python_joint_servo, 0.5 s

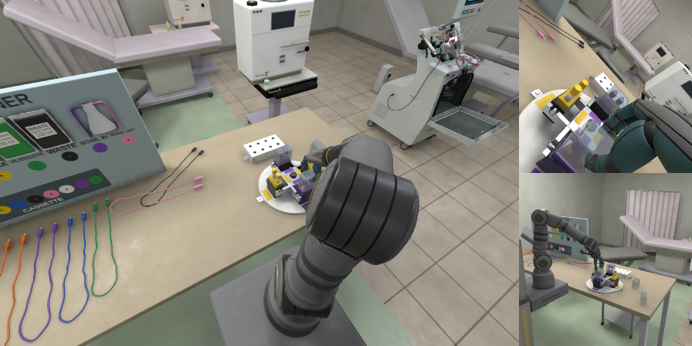R joints 32 -4 -24 128 45 43 -87, 327 -231 151, 0 0 -100, 100 1 0, 30, tips 12 18 104, 17 61 105, 3 61 105. Torso joints 551. Base. Camera 9 122 673, 58 -30 -75, -46 -89 0
arm.servo_j([0.554, -0.070, -0.423, 2.238, 0.784, 0.745, -1.522])
arm.gripper.move(0.030)
arm.move_thumb(0.012, 0.018, 0.104)
arm.move_index(0.017, 0.061, 0.105)
arm.move_middle(0.003, 0.061, 0.105)
torso.move(0.551)
base.move(0.000, 0.000, 0.000)

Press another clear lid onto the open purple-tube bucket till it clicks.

arm.servo_j([0.553, -0.056, -0.430, 2.258, 0.823, 0.734, -1.597])
arm.gripper.move(0.015)
arm.move_thumb(0.015, 0.047, 0.094)
arm.move_index(0.017, 0.040, 0.098)
arm.move_middle(0.004, 0.050, 0.102)
